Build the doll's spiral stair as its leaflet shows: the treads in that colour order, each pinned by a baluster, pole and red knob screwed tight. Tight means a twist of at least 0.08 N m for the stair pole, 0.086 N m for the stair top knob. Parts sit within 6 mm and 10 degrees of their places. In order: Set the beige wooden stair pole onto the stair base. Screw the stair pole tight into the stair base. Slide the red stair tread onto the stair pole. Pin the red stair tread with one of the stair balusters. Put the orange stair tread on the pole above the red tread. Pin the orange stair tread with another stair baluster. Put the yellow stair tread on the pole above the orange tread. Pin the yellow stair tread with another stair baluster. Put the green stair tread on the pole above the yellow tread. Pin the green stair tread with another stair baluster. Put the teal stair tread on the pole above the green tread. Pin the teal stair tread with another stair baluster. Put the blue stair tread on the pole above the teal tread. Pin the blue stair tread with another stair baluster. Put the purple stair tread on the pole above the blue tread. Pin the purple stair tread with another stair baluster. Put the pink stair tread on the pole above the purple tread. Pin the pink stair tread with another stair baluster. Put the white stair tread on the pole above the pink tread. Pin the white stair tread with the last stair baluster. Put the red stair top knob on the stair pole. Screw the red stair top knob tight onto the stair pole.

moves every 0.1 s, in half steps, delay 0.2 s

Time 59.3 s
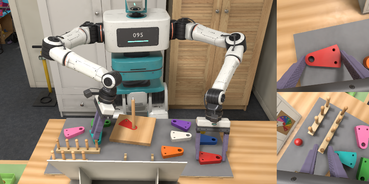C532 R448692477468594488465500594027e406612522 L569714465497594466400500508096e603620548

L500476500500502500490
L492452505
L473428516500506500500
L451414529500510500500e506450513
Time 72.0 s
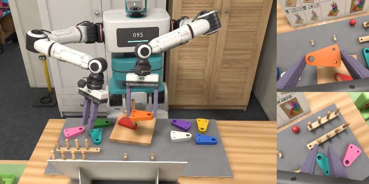C532 R438686483478594475423499564027e386609533 L496672489497594466400500509096e566590537

R447488442 L459464583502506501500
R465492461497500501500 L466478568500506500500
R484498481 L477502545
R496500494 L487516523502502501500
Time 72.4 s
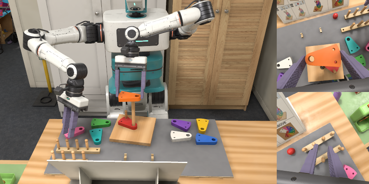C532 R422683467479594475423500564027e383609535 L484662508495594466401500515096e560581541

L497514509
L499506502
hold
hold
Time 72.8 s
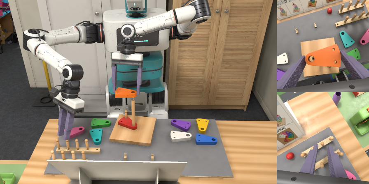C532 R420683465478594474423500564027e383609536 L481663515494594466402500518096e557580541

L498510499
L496520500
L496526500
L498526499500502500500
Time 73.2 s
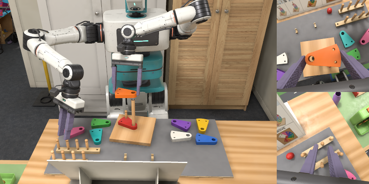C532 R420683465478594474423500564027e383609536 L480664515494594467402500518096e557581540

L500532500
L500538500
L498556499
L498572499
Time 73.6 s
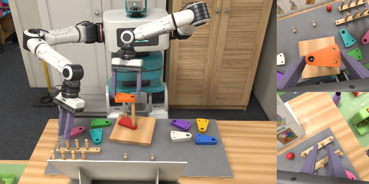C532 R420683465478594474423500564027e383609536 L480670515494594467402500518096e555583539

L498582499
L498586499e477538483
L498584499e476538485
L498576499
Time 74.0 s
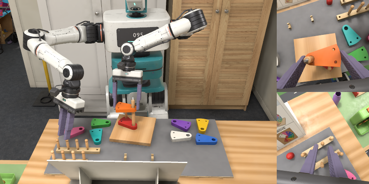C532 R420683465478594474423500564027e383609536 L480686515494594467402500518096e552590535

L498558499
L498538499
L498520499
hold
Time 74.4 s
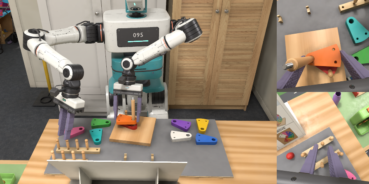C532 R420683465478594474423500564027e383609536 L480702515494594467402500518096e547599532

hold
hold
R517510511 L498500499500500500512
R537520527
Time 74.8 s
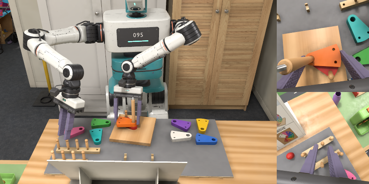C532 R420683465478594474423500564027e383609536 L480705515494594467402500518096e547600532

R557532541
R570542552 L499498502
R562538546 L505486510
R546524532 L507468522500504500500
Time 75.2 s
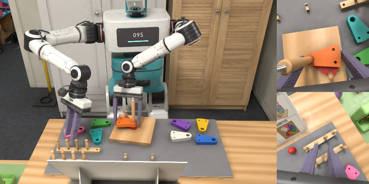C532 R428687470478594474423500564027e385610534 L480705515494594467402500518108e547600532

R523512517 L516446538500514500500
L529434547500522500500e552444521
L555444542500532500500e579448527
L579462529501538498500
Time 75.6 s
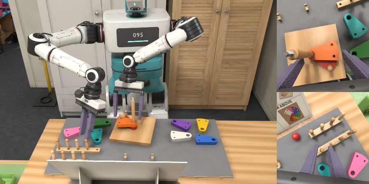C532 R438693477478594474423500564027e389612530 L481698520492594467403500523108e550595533

L596488512503546499500
L607512499503552499500e647510546
L606522495500556500500e640518559
L600524495500556500500e624522568
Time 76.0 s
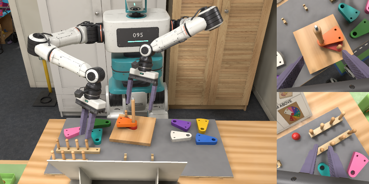C532 R438693478478594474423500564027e389612531 L497689526483594470413500550108e573588540

L595524493501552498500e603526568
L588522492501550498500e586534566
L586520493501550498500e584558567
L588520492501550498500e580578571
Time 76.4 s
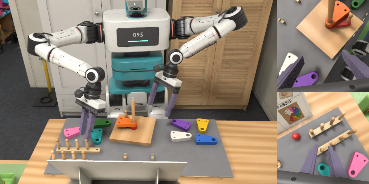C532 R438693477478594474423500564027e389612531 L520694524472594480441500581108e602593554

L593522492501550498500e565584567
L601524493501552498500e549568563
L610526492498552499500
L608526491498548499500
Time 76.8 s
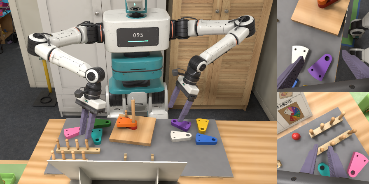C532 R438693477478594474423500564027e389612531 L539699523466594492474499597108e619609570

L602524491501542498500
L580518491501532498500
L555514495499520497500
L529508498499510497500
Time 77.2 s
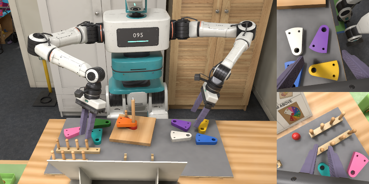C532 R438692477478594474423500564027e389612531 L563704521465594504510499600108e624617578

hold
L501500498
hold
hold
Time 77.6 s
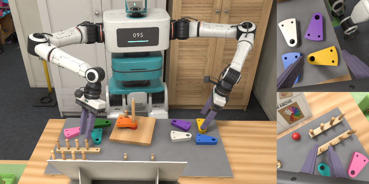C532 R438692477478594474423500564027e389612531 L571706520466594507519500598108e624618579

R502508501
R502520501
R500532500
R500538500
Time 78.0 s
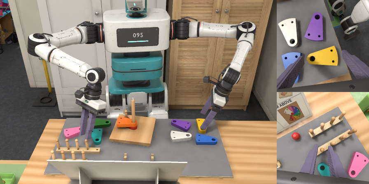C532 R438694477478594474423500564027e389612530 L571706520467594507519500598108e624618579

R500534500
R502528501
R500520500
R500512500500500500473
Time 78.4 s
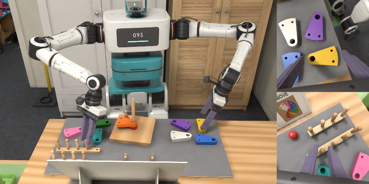C532 R438701477478594474423500564027e390615529 L571706520467594507519500598108e624618579

R500506500
hold
hold
hold
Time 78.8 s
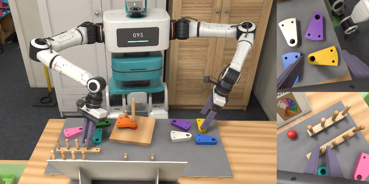C532 R438704477478594474423500564013e390617529 L571706520467594507519500598108e624618579

R500488500
R500470500e499482502
R503452503e499474504
R507442509e498470506
